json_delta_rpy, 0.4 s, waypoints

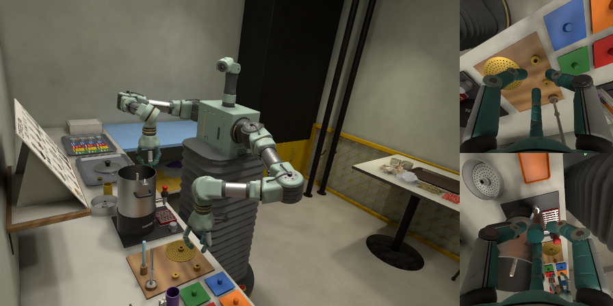R 390 -78 1023, 0 0 -100, -66 75 0, 37, tips 0 -27 146, 23 14 147, -21 14 146. L 395 365 883, 0 0 -100, -2 100 0, 36, tips 0 26 146, 22 -13 146, -22 -13 147. Base. Camera 909 1035 1573, -63 -69 -35, -77 63 12

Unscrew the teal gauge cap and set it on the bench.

{"right": {"position": {"x": 1.3, "y": 0.0, "z": -0.8}, "rotation": {"roll": -0.1, "pitch": 0.1, "yaw": -0.2}, "grip": 0.27, "thumb": {"thumb_x": 0.0, "thumb_y": -0.1, "thumb_z": 0.0}, "index": {"index_x": -0.1, "index_y": -0.2, "index_z": 0.0}, "middle": {"middle_x": -4.2, "middle_y": -1.4, "middle_z": 0.8}}, "left": {"position": {"x": 88.8, "y": -7.5, "z": 83.6}, "rotation": {"roll": 0.0, "pitch": 0.3, "yaw": 0.0}, "thumb": {"thumb_x": 0.0, "thumb_y": -0.4, "thumb_z": 0.0}, "index": {"index_x": -0.1, "index_y": 0.2, "index_z": 0.0}, "middle": {"middle_x": -0.1, "middle_y": -0.2, "middle_z": 0.0}}, "base": {"forward": 0.0, "left": -0.1, "turn_left": 0.0}}
